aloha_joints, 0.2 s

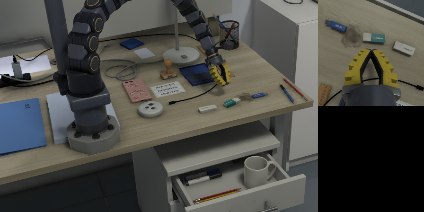R joints -45 22 19 18 115 -19 130, 474 60 328, 17 -56 -81, -96 -28 -1, 0. Camera -156 -1345 1170, 23 82 -52, 95 -31 -7
[-0.777, 0.382, 0.324, 0.306, 2.009, -0.334, 2.264, 0.00]

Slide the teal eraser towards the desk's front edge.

[-0.762, 0.385, 0.330, 0.306, 1.993, -0.328, 2.256, 0.00]
